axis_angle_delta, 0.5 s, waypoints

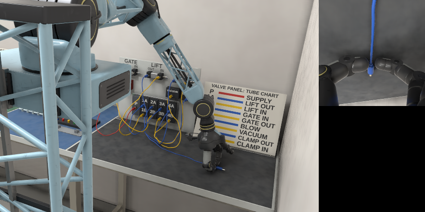R 661 -287 853, 5 -28 -96, 98 -17 10, 10, tips 0 -17 155, 30 121 161, 0 16 159, -30 124 158. Camera -487 -442 1528, 88 33 -34, 37 -93 6

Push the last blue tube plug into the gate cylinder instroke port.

position: 0.0 0.0 -0.2; rotation: -0.02 -0.98 -0.19 0.2; gripper: 0.2; thumb: 0.0 0.3 0.3; index: 0.0 0.4 -0.4; middle: 0.0 -0.6 0.1; ring: 0.0 0.1 -0.1
